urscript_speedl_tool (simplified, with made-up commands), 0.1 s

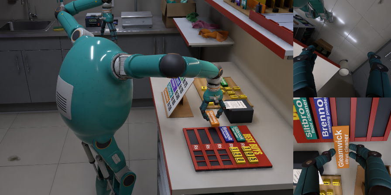R 306 751 1263, 6 100 3, -100 7 -7, 32, tips 0 -25 145, 12 24 147, -12 24 146. L -249 550 1937, -1 100 -1, -62 0 78, 126, tips 0 75 145, 12 -74 147, -12 -74 147. Base. Camera 822, 0 46 89, 100 1 0

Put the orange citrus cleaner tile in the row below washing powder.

right: speedl(in_tool([0.195, 0.019, 0.025, 0.00, 0.00, 0.00]), a=5)
right: rq_move(221)
right: set_thumb([0.000, 0.000, 0.000])
right: set_index([0.000, 0.000, 0.000])
right: set_middle([0.000, 0.000, 0.000])
left: speedl(in_tool([0.000, 0.000, 0.000, 0.00, 0.00, 0.00]), a=5)
left: rq_move(0)
left: set_thumb([0.000, 0.000, 0.000])
left: set_index([0.000, 0.000, 0.000])
left: set_middle([0.000, 0.000, 0.000])
set_base([0.000, 0.000, 0.00])
